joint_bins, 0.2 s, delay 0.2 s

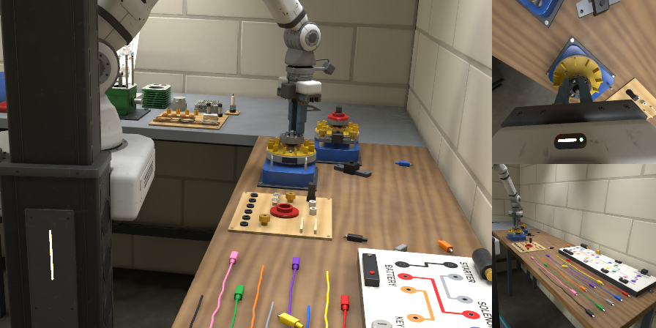R joints 57 36 103 0 41 -3, 354 -450 113, 0 0 -100, -81 -59 0, 17. Torso joints 548. Base. Camera -1195 -299 473, 96 -2 -28, -1 -100 4

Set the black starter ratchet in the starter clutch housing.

132 118 129 128 137 140 60 128 128 128 128
